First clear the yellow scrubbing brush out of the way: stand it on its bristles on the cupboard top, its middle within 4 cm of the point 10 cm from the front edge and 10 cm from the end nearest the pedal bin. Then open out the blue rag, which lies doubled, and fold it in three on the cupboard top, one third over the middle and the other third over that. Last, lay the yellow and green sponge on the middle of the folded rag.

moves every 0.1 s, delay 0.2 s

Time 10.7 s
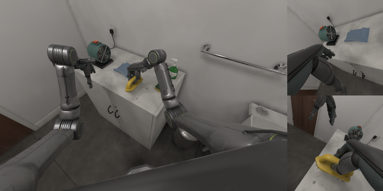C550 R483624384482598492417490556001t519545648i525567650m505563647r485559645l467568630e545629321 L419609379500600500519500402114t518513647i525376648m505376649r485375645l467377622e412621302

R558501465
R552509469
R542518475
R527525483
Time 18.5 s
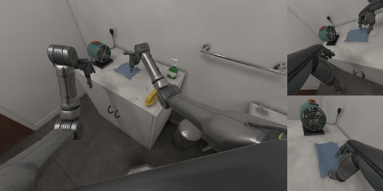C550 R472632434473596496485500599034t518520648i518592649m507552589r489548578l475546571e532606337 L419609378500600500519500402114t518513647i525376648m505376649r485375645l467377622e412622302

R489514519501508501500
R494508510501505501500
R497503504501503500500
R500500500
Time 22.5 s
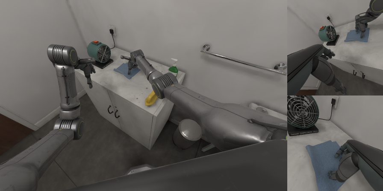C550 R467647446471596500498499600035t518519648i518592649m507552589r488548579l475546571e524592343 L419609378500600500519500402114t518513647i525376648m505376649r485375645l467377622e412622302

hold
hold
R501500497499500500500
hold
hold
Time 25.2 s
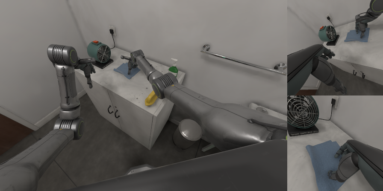C550 R467647446470595500498499600034t518520648i518592649m507552589r488548579l475546571e525592343 L419609378500600500519500402114t518513647i525376648m505376649r485375645l467377622e412622302

hold
hold
R503500493501499499500t498499501
R507500483501496498500
R511500473501493498500
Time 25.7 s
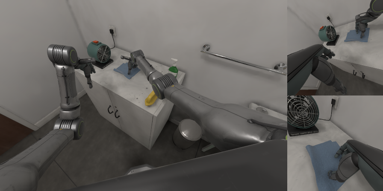C550 R467647446470595500498499600034t518520648i518592649m507552589r488548579l475546571e525592343 L419609378500600500519500402114t518513647i525376648m505376649r485375645l467377622e412622302

R514500465501491497500t498498500
R516501461500490497500t498497500
R516501460500489496500
R516501460500489496500t498497500
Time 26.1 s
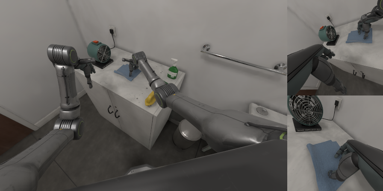C550 R470647438473596500491498600034t518521648i518592649m507552589r488548579l475546571e528604337 L419609378500600500519500402114t518513647i525376648m505376649r485375645l467377622e412621302

R516501460500489497500
R516501460500489497500t499497500
R516501460500488497500t499497500
R516501460500488497500
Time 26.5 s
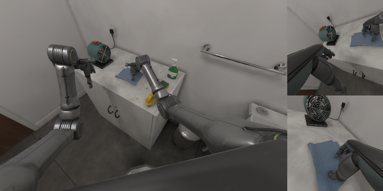C550 R476646425477597497479498598034t517520648i518592649m507552589r488548579l475546571e532617329 L419609379500600500519500402114t518513647i525376648m505376649r485375645l467377622e412621302

R516501460500488498500
R516501460501489498500
R516501460501489498500
R514501464500490498500
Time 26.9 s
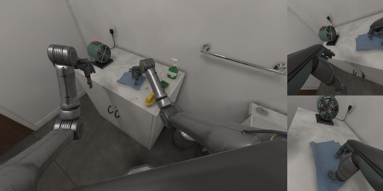C550 R481646412481598495466498594035t517519648i518592649m507552589r488548579l475546571e536626321 L419609379500600500519500402114t518513647i525376648m505376649r485375645l467377622e412621303

R511501471500492498500
R508501481500494498500
R504501489
Rt500497500
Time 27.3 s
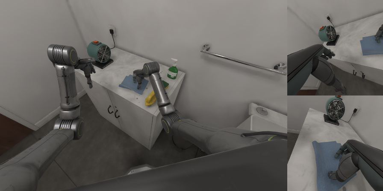C550 R485646402483598495457498590035t517519648i518592649m507552589r488548579l475546571e538633314 L419609379500600500519500402114t518513647i525376648m505376649r485375645l467377622e412621303

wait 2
Rt500498500
hold
R501501499499500501500
hold
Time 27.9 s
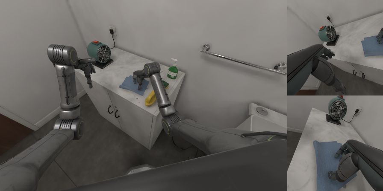C550 R486647400484599494455499589036t517519648i518592649m507552589r488548579l475546571e539633313 L419609379500600500519500402114t518513647i525376648m505376649r485375645l467377622e412621303

R501500499499498500500
R501500499499496500500t501499500
R501500499500493500500
R501500500500490500500t500499500
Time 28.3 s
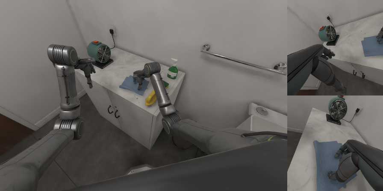C550 R486647400484598492454500589036t518519648i518592649m507552589r488548579l475546571e539633314 L419609379500600500519500402114t518513647i525376648m505376649r485375645l467377622e412622303

R501501500500488500500
R501501500500487500500
R500500499500489501500t499500500
R500501499500491501500
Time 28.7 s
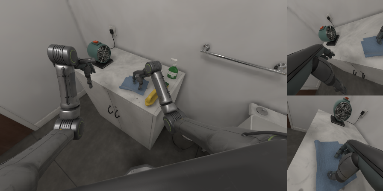C550 R486647400486598490444500583036t519518648i518592649m507552589r488548579l475546571e541632316 L419609379500600500519500402114t518513647i525376648m505376649r485375645l467377622e412622303

R500501499500494500500t498500500
hold
hold
Rt498501500
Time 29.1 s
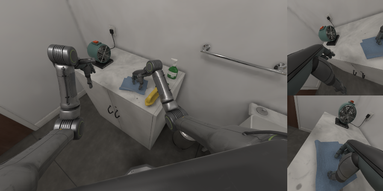C550 R485647400486598489437500577036t519518648i518592649m507552589r488548579l475546571e543631318 L419609379500600500519500402114t518513647i525376648m505376649r485375645l467377622e412622303

Ri500501501
Rt497501501
Lm500501500
R501501499i500501500 Li498500500m500518499r500510501l500502501
Rt498500500 Li495500500m500548485r500544495l502524508
Li494500499m502563458r502573464l506560497
Lm503549445r503560441l509572465
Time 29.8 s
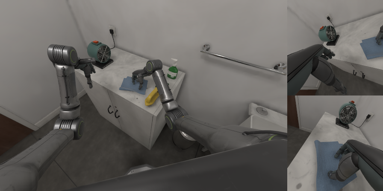C550 R485647400486598489436500577035t518519649i518592650m507552589r488548579l475546571e543630319 L419609379500600500519500402114t518513647i525376648m505381649r485377645l467378623e412622303

Rt499500499 Li498499500m503522458r502528448l506546443
Lr501505474l502514458
Ri500500499 Lm500501494l500499481
Lr501500497l500499495
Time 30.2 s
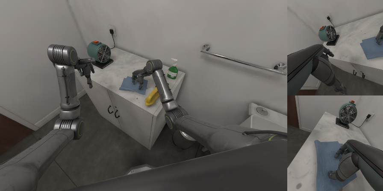C550 R486647400487598488436500577035t518519648i518592650m507552589r488548579l475546571e543630319 L419609379500600500519500402083t518513647i519376648m507447594r488452590l475455592e412622303

Lr500500497l500499497
Ll500500498
R501494499 L504501504500501499500t500497501i499509502r500499497
R501483499 L511505513500503499500t500493501i499512501
